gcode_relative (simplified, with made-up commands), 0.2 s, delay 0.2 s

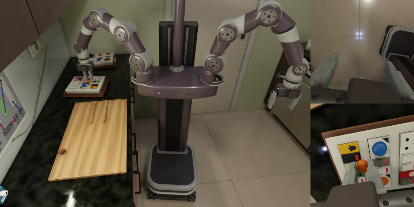R -122 -583 99, 1 1 -100, 5 -100 -1, 22. L 179 525 138, 0 0 -100, 0 -100 0, 94. Base. Camera 1007 -50 770, -79 -6 -61, -6 100 -2

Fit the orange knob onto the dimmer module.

T1 G91 G1 X-26.4 Y-15.6 Z-3.5 A0.0 B0.0 C0.0 S0.4
